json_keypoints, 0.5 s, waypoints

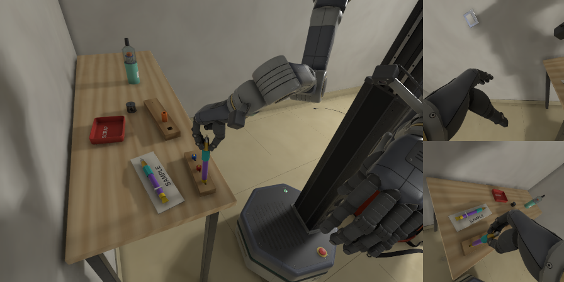R 513 62 949, 3 -2 -100, 74 -67 3, 7, tips 14 36 124, 24 57 125, 6 60 125, -11 43 56, -22 42 51. L 377 331 1044, 34 -7 -94, -78 -58 -24, 96, tips 15 12 123, 21 -106 124, 4 -106 125, -13 -107 122, -28 -104 102. Base. Camera 629 454 1323, -23 -71 -66, -97 25 7
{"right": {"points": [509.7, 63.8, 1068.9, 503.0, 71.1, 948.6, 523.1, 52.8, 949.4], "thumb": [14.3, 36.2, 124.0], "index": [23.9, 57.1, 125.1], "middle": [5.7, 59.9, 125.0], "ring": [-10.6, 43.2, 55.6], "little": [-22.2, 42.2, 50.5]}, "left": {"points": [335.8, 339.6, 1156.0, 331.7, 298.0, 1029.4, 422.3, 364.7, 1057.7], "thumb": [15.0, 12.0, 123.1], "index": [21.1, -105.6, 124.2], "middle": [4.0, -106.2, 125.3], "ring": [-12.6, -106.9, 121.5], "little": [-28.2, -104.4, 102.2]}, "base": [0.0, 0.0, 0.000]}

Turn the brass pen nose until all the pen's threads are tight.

{"right": {"points": [513.2, 66.6, 1066.4, 513.2, 72.2, 946.1, 513.8, 52.3, 946.8], "thumb": [17.8, 52.3, 118.7], "index": [22.8, 50.3, 122.9], "middle": [5.9, 52.1, 122.1], "ring": [-10.8, 43.5, 55.4], "little": [-21.6, 41.7, 50.8]}, "left": {"points": [336.1, 339.3, 1155.9, 332.1, 297.8, 1029.3, 422.6, 364.5, 1057.7]}, "base": [0.0, -0.2, 0.000]}
